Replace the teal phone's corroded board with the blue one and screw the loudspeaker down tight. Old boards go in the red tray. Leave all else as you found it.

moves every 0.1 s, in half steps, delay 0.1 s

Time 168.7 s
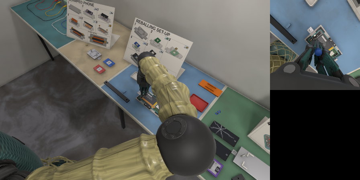C554 R511689385500600500593500463008e521580277

R484498512500606500500
R486496515500608500500
R488498516500608500500
R492498520500610500500e458458540
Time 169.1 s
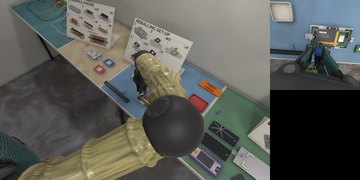C554 R507689388500600500538500407008e513570285

R498500520500610500500e458462543
R502500518500610500500e452460546
R505498518499612499500e448460547
R508498518499612499500
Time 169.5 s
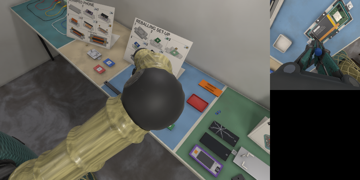C554 R507689392500600500457500410008e503562295

R512498514499612499500
R517498511501610499500
R517500505501610499500
R517500502499612499500
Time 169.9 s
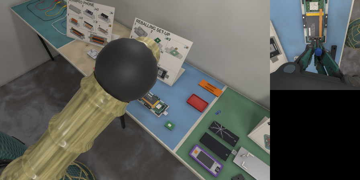C554 R510689395500600500404500472008e490555305

R518498501499612499500e444478543
R520498496500610500500
R516500488500610500500
R514498485499610499500
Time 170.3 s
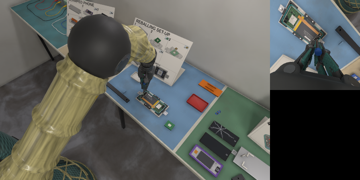C554 R515689395499600500415499553008e478550314

R509498487499610499500
R508498483499610499500
R503500479499612499500
R499500477499612499500
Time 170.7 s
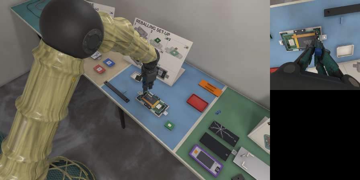C554 R517689391500600500483500599008e463547324

R494498480499610499500e434496540
R491498481499610499500e434500540
R489500482500610500500e427506547
R485500486500610500500e423510548
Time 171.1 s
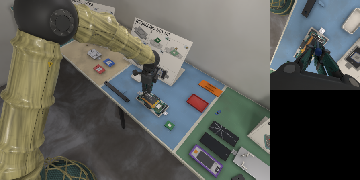C554 R516689386500600500563500578008e448547333

R480500490499610499500e421516550
R478500491499610499500e420522551
R479500497499612499500
R479500502500610500500
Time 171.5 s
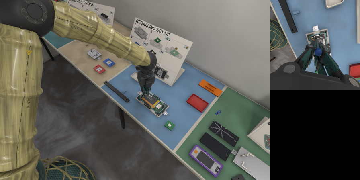C554 R512689384500600500600500505008e431552344

R479500505500604500500e438528538
R483500506499594499500e468512517
R488500508499580499500e489502503
R493500505500548500500
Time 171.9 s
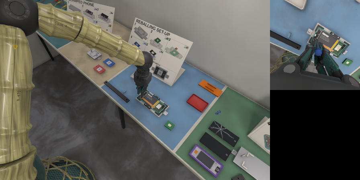C554 R508689386500600500577500436008e422555349

R496500502500518500500
hold
hold
R500500500
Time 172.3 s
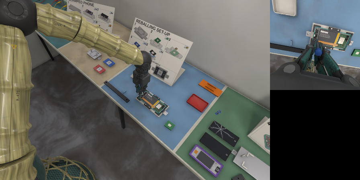C554 R507689386500600500566500425008e421556349

hold
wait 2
R500502500
hold
R499500501
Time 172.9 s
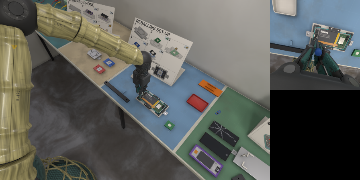C554 R507690386500600500566500425008e422556349

hold
hold
hold
hold
R501500499500492500500
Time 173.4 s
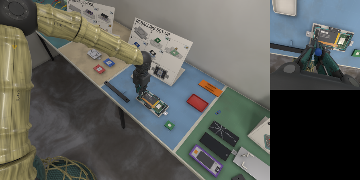C554 R507690386500600500566500425008e422556349

R503500497501476501500
R504500496501466501500
R505500494500462500500
R504500496500462500500
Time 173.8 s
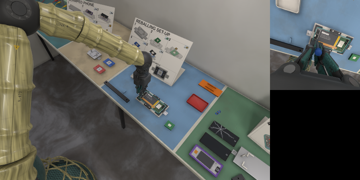C554 R508690386500600500579500439008e426553346

R504500498500464500500
R506500497500464500500
R507500495500462500500
R507500495500462500500
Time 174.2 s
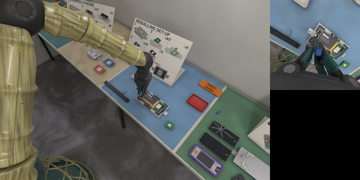C554 R509690385500600500593500463008e432551343

R507500495500462500500
R507500498501464501500
R507500501501464501500
R507500501500462500500
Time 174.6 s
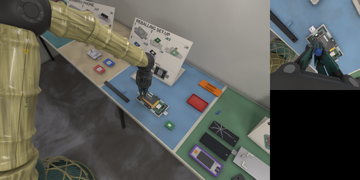C554 R510690384500600500600500491008e438549338

R507500501500462500500
R506500503500464500500
R506500503500464500500
R506502503500462500500
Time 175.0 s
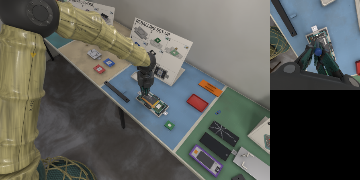C554 R512690385500600500598500519008e444548335

R506502503500462500500
R506500500500464500500
R504500501501464501500
R504502504501462501500
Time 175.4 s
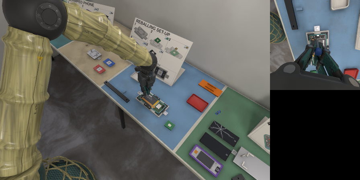C554 R513690385500600500589500546008e450547331

R507500504500462500500
R506500505500464500500
R503502506500464500500
R504500504501462499500
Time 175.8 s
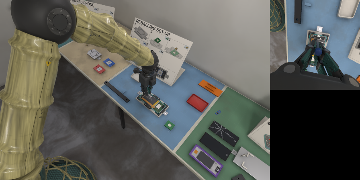C554 R515690386499600500572501569008e455546328

R504500504501462499500
R503502506500464500500
R503500506500464500500
R502500507500462500500
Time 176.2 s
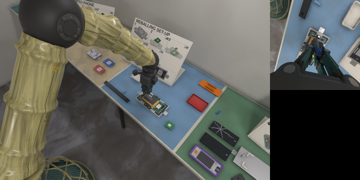C554 R516690387500600500550500587008e460546325

R502502507500462500500
R502502507500464500500
R502500507500464500500
R500502506500464500500
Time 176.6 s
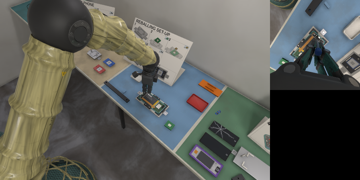C554 R516690389500600500524500597008e465547322

R500502506501462501500
R499502507501462501500
R499500507500464500500
R499500507500464500500
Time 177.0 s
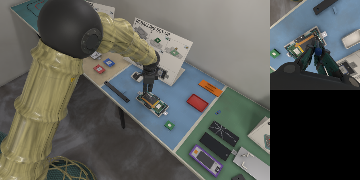C554 R516690390500600500495500600008e470548319

R496502507500462500500
R497502506500462500500
R497500506500464500500
R497502506500464500500
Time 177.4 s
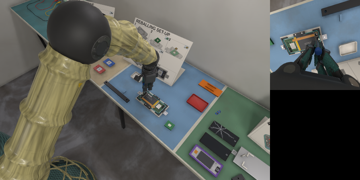C554 R516690392500600499468500595008e475549316

R496502507503462500500
R496500507501462501500
R495502506500464500500
R495502506500464500500
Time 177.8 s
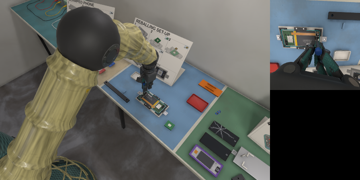C554 R515690393500600500442500582008e479551313

R493502505500462500500
R493500505501462501500
R494500503501464501500
R494502503501472499500
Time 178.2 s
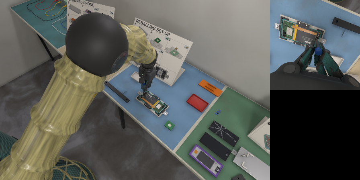C554 R514690394500600500422500562008e483552311

R496502502501486499500
hold
R500502500
hold
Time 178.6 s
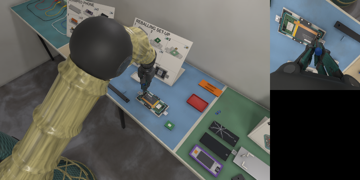C554 R514690394501600500416501554008e484552310

R499502501500494500500
R496502502500478500500
R494500503501466501500
R493502502501462501500
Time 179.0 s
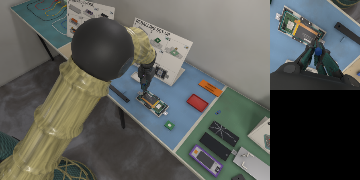C554 R513690395501600500412501548008e485553310

R493502502500462500500
R493502502500462500500
R493502502500460500500
R492502500501462501500
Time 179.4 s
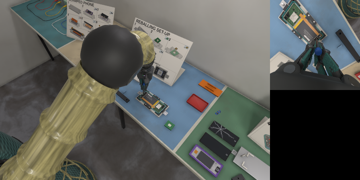C554 R512690395500600500402500520008e489555307

R492502500501462501500
R493502499500462500500
R493502499500462500500
R493502499500462500500
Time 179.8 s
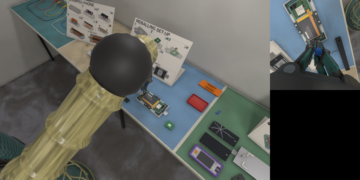C554 R510690395501600500401500487008e494557303

R493502499501462501500
R491502498500462503500
R493502496499462501500
R493502496500460500500
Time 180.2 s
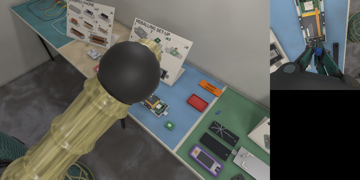C554 R509690395500600500409500459008e498559300

R493502496501462501500
R493502496501462501500
R493502496500462500500
R494502495500462500500
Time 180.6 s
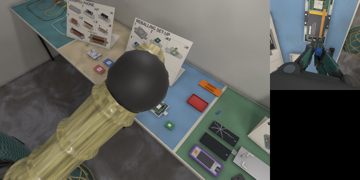C554 R507690394500600500425500434008e501561297

R494500495500462500500
R494500495500462503500
R495500493500462503500
R494502492500462500500
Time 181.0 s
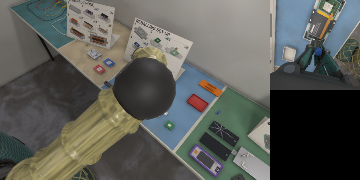C554 R506690393500600500447500415008e505564294

R494500492500462500500
R495500493499462501500
R498500493499462501500
R498502493500462500500
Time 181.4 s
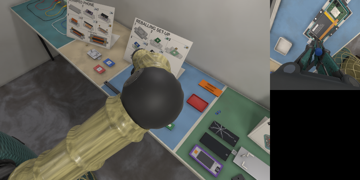C554 R506690391500600500473500404008e508567291

R498502493500462500500
R498500493499460501500
R498500493499460501500
R500502492501462501500
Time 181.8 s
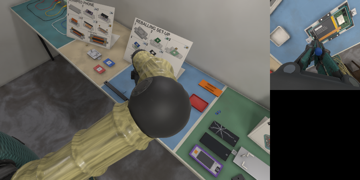C554 R506690390500600500503500400008e512569287

R500502492501462501500
R501500493499462501500
R501500493499462501500
R501500493500462500500
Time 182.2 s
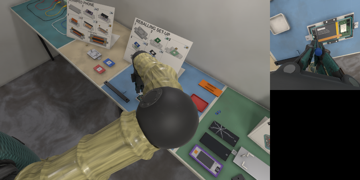C554 R506690388500600500532500405008e515573284

R503500494500462500500
R503500494500462500500
R503500494500462500500
R504500493500462500500
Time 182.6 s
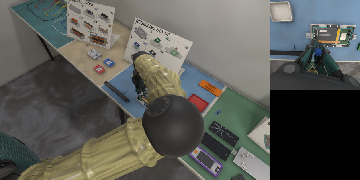C554 R506690387500600501558500418008e518575281

R505500494499462501500
R504500496499462501500
R504502496499462499500
R504502496499462499500
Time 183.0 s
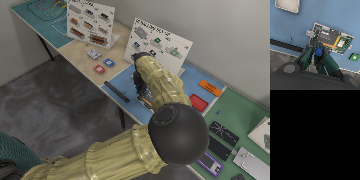C554 R508690385500600500579500438008e520578279

R506500497500462500500
R506500497500462500500
R506500497500470500500
hold
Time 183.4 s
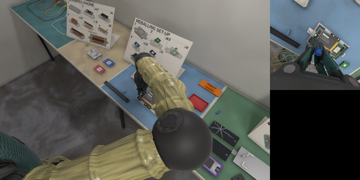C554 R509690385500600500593500463008e522581276

hold
hold
R500500500500492500500
R503500500500482500500
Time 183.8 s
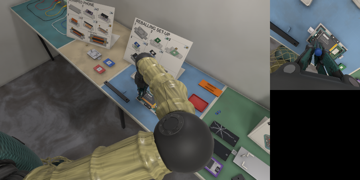C554 R509690384500600500594500466008e522581276

R503498500500478500500
R503498500500478500500
R504498501500480500500
R504498501500480500500
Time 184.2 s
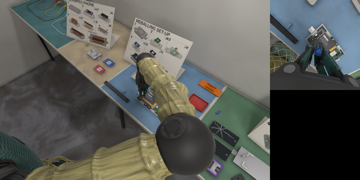C554 R510690384500600500598500482008e523583275

R506500500499482499500e507512495
R506500500499484499500
R507500501500486500500
R504496504503488500500
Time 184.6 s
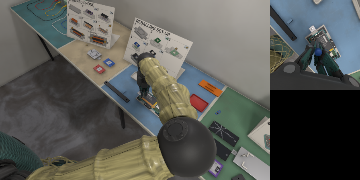C554 R512690384500600499600500495008e524585275

R503496503500492500500
R503496500500494500500
R501496501
R500496500500506500500
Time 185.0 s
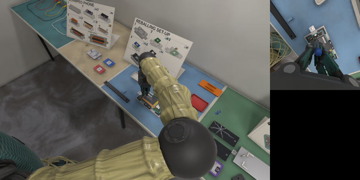C554 R513690385500600500600500501008e525586274

R490496499500542500500
R482498499500580500500
R477498501499600499500e477462519
R480498504499604499500e473462524
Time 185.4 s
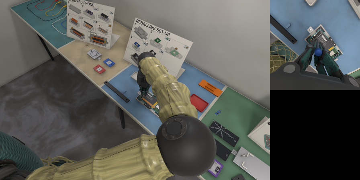C554 R510689385500600500592500462008e521580277

R483498506500604500500e468458525
R485498511500604500500e464456530
R488498513500606500500e462456536
R491500513499610499500e458456540
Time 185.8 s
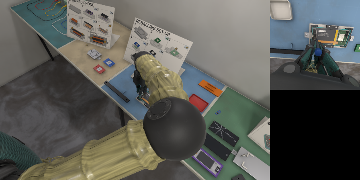C554 R507689386500600500538500407008e514571283

R495500514499610499500
R499498516500610500500
R503498514501610499500
R509498511499610499500e448462542
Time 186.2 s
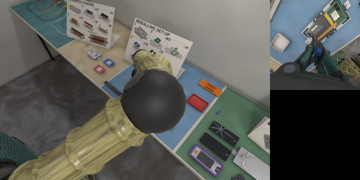C554 R506689390500600500457500410008e503561293

R513498509499610499500
R514500505500610500500
R514498502501610499500
R515498498500610497500
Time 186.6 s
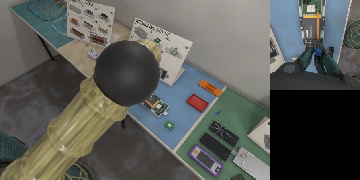C554 R509690391500600500404500471008e491553302

R517500494499610499500e445474539
R518500489500608500500e448480536
R514500491500580500500e457484529
R504498496499536499500
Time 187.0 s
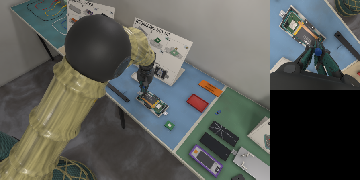C554 R513690390500600500413500549008e480549310

R500498500
R500500500500500500500
hold
hold
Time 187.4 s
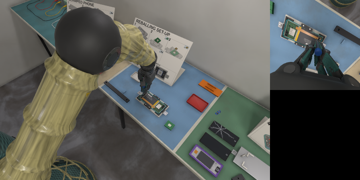C554 R514690389500600500417500556008e479548310

hold
hold
R500498500
R501498499500508500500
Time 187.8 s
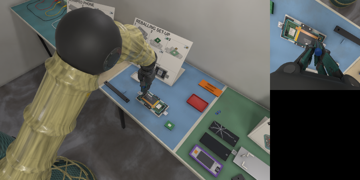C554 R514690389500600500417500556008e479548310

R507498498500548500500
R513498495500590500500
R512498492500608500500
R509498490499612499500
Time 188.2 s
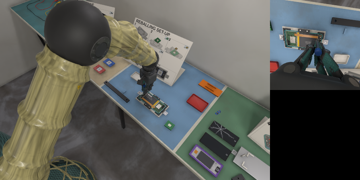C554 R516689388500600500459500591008e470547317

R507500487499612499500e435496549
R501500487499612499500
R498500487500612500500
R493498490500612500500
